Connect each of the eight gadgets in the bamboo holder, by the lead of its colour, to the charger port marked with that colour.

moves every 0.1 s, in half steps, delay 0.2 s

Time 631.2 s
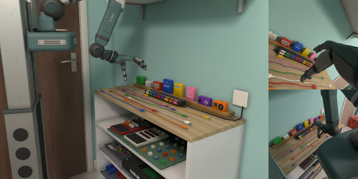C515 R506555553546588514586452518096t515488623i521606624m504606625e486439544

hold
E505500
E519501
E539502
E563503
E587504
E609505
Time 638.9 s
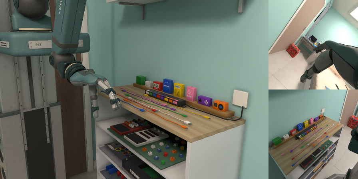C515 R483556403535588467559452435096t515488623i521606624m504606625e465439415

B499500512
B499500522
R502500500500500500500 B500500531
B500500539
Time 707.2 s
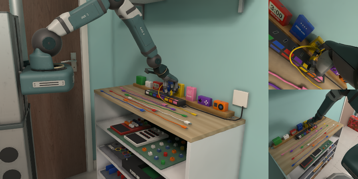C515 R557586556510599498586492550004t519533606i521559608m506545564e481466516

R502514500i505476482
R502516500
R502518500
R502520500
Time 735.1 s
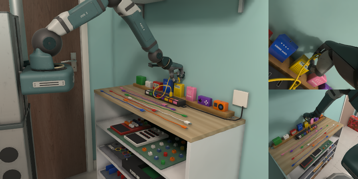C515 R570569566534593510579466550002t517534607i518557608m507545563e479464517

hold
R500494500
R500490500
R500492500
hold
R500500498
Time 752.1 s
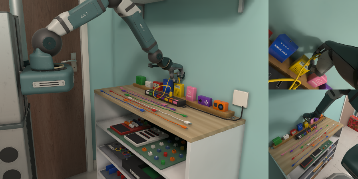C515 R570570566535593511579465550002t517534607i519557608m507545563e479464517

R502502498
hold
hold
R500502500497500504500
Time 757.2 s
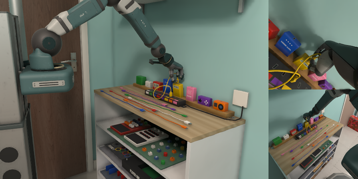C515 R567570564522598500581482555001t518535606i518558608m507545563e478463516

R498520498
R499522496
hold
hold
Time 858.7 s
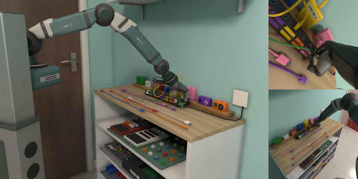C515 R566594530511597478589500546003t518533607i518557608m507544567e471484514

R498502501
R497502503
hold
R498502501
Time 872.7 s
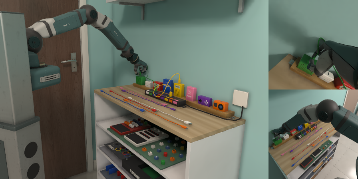C515 R518574645500595531585484550002t520534607i518557608m507545562e446481559

hold
R498516499496498501500
R498516501492494500500
R498516501492494498500
R498516501492494498500
R496516501492492500500
R496516501492492500500
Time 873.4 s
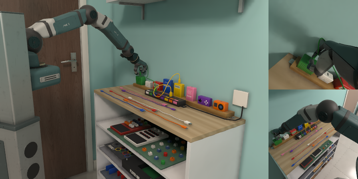C515 R518574645501596528583484553002t520535607i518557608m507545562e446481559

hold
R498516499496498501500
hold
hold
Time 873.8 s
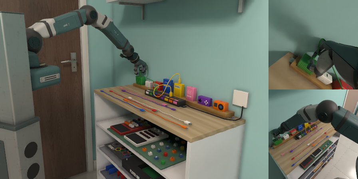C515 R518574645501597524581485556002t520535607i518557608m507545562e446481559

hold
R496518499
Rt501526481i506475480
R496520499
hold
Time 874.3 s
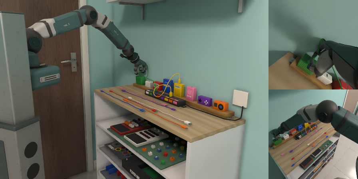C515 R518574645501597524581485556002t520535607i518557608m507545562e446481559

R496522499
hold
hold
hold
hold
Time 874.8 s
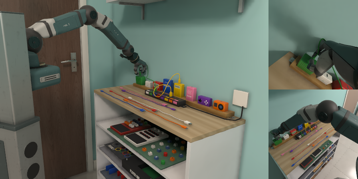C515 R518574645501597524581485556002t520535607i519557608m507545562e446481559

hold
hold
R496524499
R496526499
hold
R496528499
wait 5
R494530498
hold
R494532498
hold
R496534499
hold
R495532496i506475481
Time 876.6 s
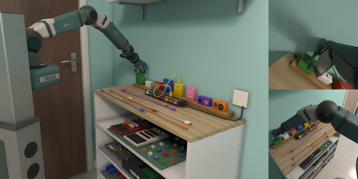C515 R518575645501597525581484556002t520535606i519558608m507545562e446482559

hold
hold
hold
hold
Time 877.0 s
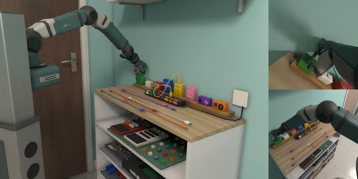C515 R518575645502597525581484557002t520535606i518558607m507545562e446482559

R496534499
hold
R496536499
R496538499497500503500
hold
R496540499
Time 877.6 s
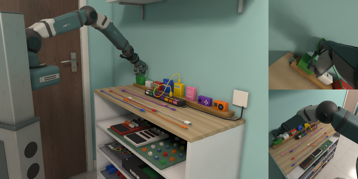C515 R518575646502597525581484557002t520535606i518558607m507545562e446482559

R496540499
hold
R496540499
hold
hold
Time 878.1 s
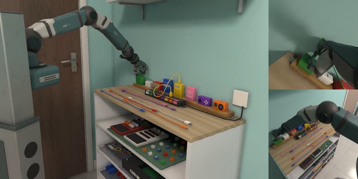C515 R518575646503597526581483557002t520535606i518558607m507545562e446482559

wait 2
R496542499
hold
R498538501
R498532501
R498530499
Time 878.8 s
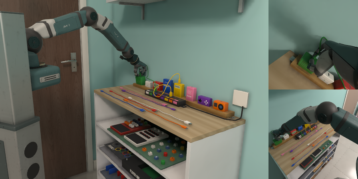C515 R518577645502597525581484557002t520535606i518558607m507545562e446483560

R498530499
R498532501
hold
hold
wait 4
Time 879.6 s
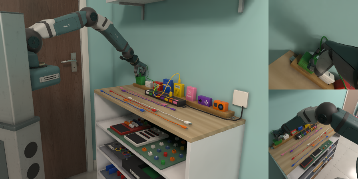C515 R518578645502597525581484556002t520535606i518558608m507545562e446484560

R498524501
R500516500
R500508500
R502502501
R501502502
hold
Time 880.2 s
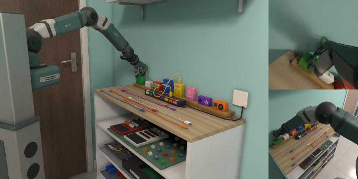C515 R518577645501597524581485557001t520535607i518558608m507545562e446483559

hold
R498502499t500515491i503486491
R496502499t500500499i500499500
Rt500498500i500502500
Rt500496500i499504500
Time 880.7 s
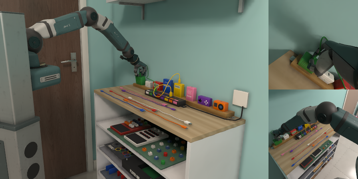C515 R518577645501597524581485557002t520535607i518558608m507545562e446483559

hold
hold
hold
hold
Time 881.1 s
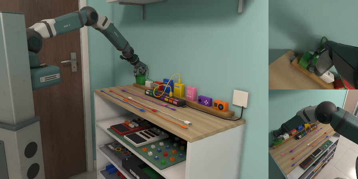C515 R517577645501597524581486557006t520531607i518560608m507545562e446482559

R502492501i500502501
R502482501
R502476501i500503500
R502474501
R504476493i499503500
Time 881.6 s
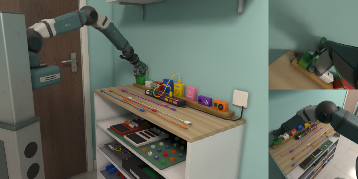C515 R517575645501597524581486557007t520531607i518561609m507545562e445481559

R507478483498502499500
R508480471
R503480466499502498500
R490476462t499501500i500499500m500499505
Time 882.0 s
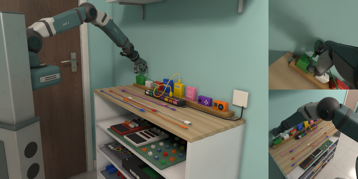C515 R518571642501597523581486556008t520531607i518563608m507545562e445476556

R477472463498500499500t498501500m500499506
R482482476i500498500m500500506
Rm499500506
R500502500m499500505
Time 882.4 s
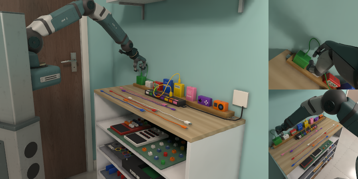C515 R516565635502597522582485556007t519532607i518563608m507544567e442468552

Ri500499499m500499504
Rm500499503
Rm500500502
hold
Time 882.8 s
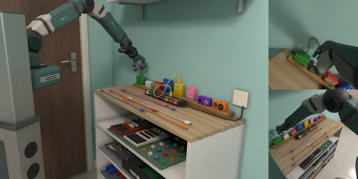C515 R515565634502598522582486556005t518532607i518562608m506544572e442468552

hold
R464494473497496497500t499496500i499504500
R428490447493490496500
R413486432491488495500i500503500
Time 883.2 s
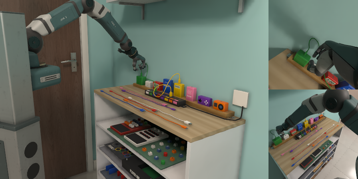C515 R515565634502598522581486556005t518532607i518561608m506544574e441465551

R418490429491488495500t500499500i500501500
R436494418488492497500
R458494405488496497500
R491496400488500497500
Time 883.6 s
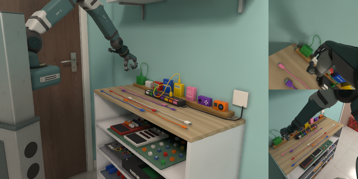C515 R498563619505599516576486564011t517529606i518565608m506544574e433451543

R520500398488506497500
R539504399488510497500
R546502401490510497500
R551502400490512499500
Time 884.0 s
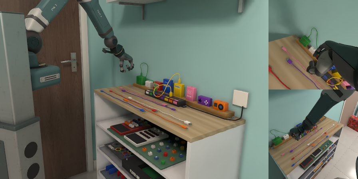C515 R497562597508599509577489563011t517529606i518565608m506544574e432445534

R553502401490512499500
R551504398490512497500
R551504398490512497500
R551502398490512499500
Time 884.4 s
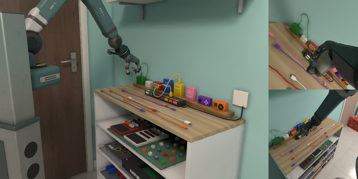C515 R508563577510600501582492557011t517529606i518565608m506544574e435444527

R551502400490512499500
R551504400490512499500
R551504398492512500500
R551502398492512500500
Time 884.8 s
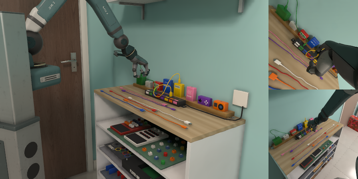C515 R518564555510599493587494550011t517529606i518565608m506544574e439444519

R551502398492512500500
R551502398491510502500
R549502398491510502500
R549502398491510502500
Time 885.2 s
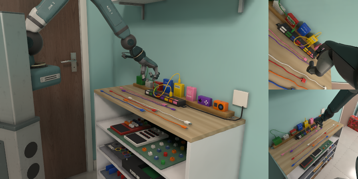C515 R529564534509599486591498542011t517529606i518565608m506544574e444446512

R549504399491510502500
R551504400491508502500
R548506401491508502500
R549512406491506502500
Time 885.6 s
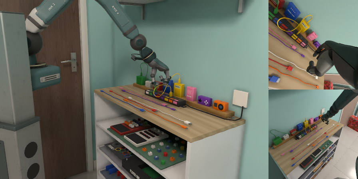C515 R539565513506598480594502535011t517529606i518565608m506544574e450450504

R548522412491504502500
R545532421493504502500
R544540431493502502500
R542546439493500502500
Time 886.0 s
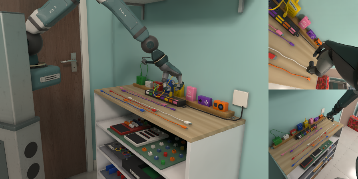C515 R550569494503596473595506531011t517529606i518565608m506544574e457458497

R540552447493500502500
R537554450
R533552455496500501500
R521532470
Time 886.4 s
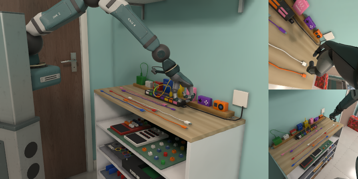C515 R559579481500595469595510530011t517529606i518565608m506544574e465471492

R507510490498498499500
R500498500
hold
hold
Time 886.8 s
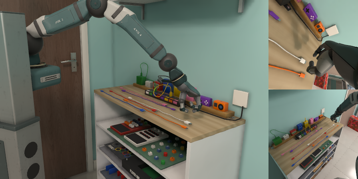C515 R562585476500595467595511530011t517529606i518565608m506544574e468476490

hold
hold
hold
R496520501502504492500t500498500i500502500
R489542503504508487500
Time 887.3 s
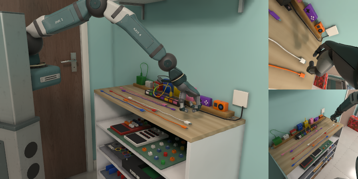C515 R562585476500595467595511531011t517529606i518565608m506544574e468476491

R487548503504508487500
R491540502503506488500
R496528501
R498518501
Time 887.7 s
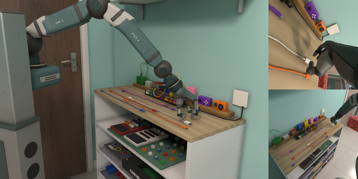C515 R561592477506595470597502526013t517527606i518567608m506544574e469479490

R500512500
R500510500
R500508500
hold
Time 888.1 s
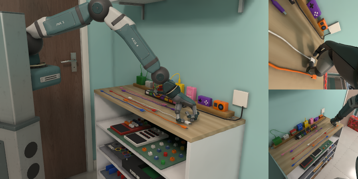C515 R560596477508595470597500525013t517527606i518567608m506544574e470481490

hold
Rt500505500i500495500
hold
hold
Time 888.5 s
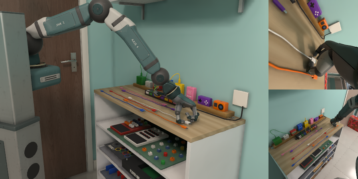C515 R560597477508595470597500525012t517528606i518566607m506544574e470481490

Ri500496501
Ri500496501
Rt500498500i500499500
Rt500501498i500498498m500500498
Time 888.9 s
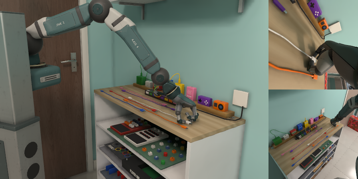C515 R561597477508595470597500525006t517532607i518562608m506544574e470481490

Rt501504497i501495497m500500497
Rt501505497i501495497m500500497
Rt501506498i501493498m500500497
Rt500503500i501495499m500500497
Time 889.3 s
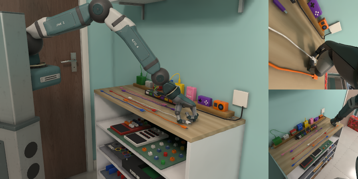C515 R560597477508595470597500525005t518532605i518560607m506544571e470481490

Rt499501501i500497500m500500497
Rt499502500m500500497
R500500500t500503499i501496498m500500497
R501494498t500504498i501495498m500500497
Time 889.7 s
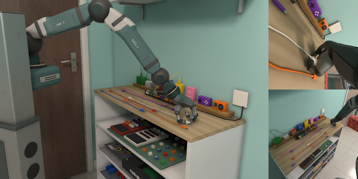C515 R560597477508595470597500525005t518532606i518560607m506544568e470481490

R501486498m500500497
R500480500t499501499i500497498
R500480500m500501499
R500488500
